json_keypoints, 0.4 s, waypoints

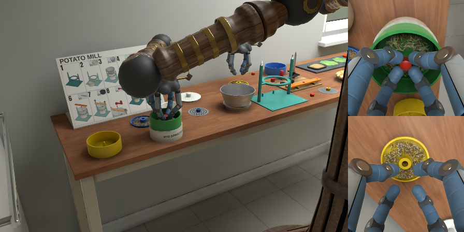R 696 -364 86, 0 0 -100, 0 100 0, 39, tips 0 -29 179, 29 0 179, 0 29 179, -29 0 179. L 563 299 89, 0 0 -100, -92 -39 0, 20, tips 0 19 178, 20 0 178, 0 -20 178, -19 0 178. Base. Camera -348 1081 642, 67 -61 -42, -69 -73 -4
{"right": {"points": [696.2, -364.6, 206.1, 695.8, -393.6, 86.0, 695.9, -334.5, 86.2], "thumb": [0.0, -29.5, 179.1], "index": [29.5, -0.1, 178.9], "middle": [0.0, 29.2, 179.1], "ring": [-29.2, -0.2, 179.0]}, "left": {"points": [563.3, 299.3, 209.0, 544.9, 291.3, 89.0, 581.6, 306.9, 88.9], "thumb": [0.0, 19.4, 177.6], "index": [20.2, 0.0, 178.1], "middle": [0.1, -20.1, 178.0], "ring": [-19.2, -0.2, 178.1]}, "base": [0.0, 0.0, 0.000]}

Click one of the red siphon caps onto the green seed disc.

{"right": {"points": [696.0, -364.6, 206.2, 695.7, -393.6, 86.1, 695.8, -334.6, 86.3], "thumb": [0.0, -29.1, 178.5], "index": [29.9, -0.1, 178.4], "middle": [0.0, 28.8, 178.7], "ring": [-29.0, -0.2, 178.6]}, "left": {"points": [563.4, 299.8, 220.9, 547.6, 292.9, 100.9, 579.0, 306.4, 100.9], "thumb": [0.0, 16.6, 178.8], "index": [16.4, 0.0, 178.4], "middle": [0.1, -17.3, 178.9], "ring": [-16.4, -0.2, 178.9]}, "base": [-0.1, 0.0, 0.000]}
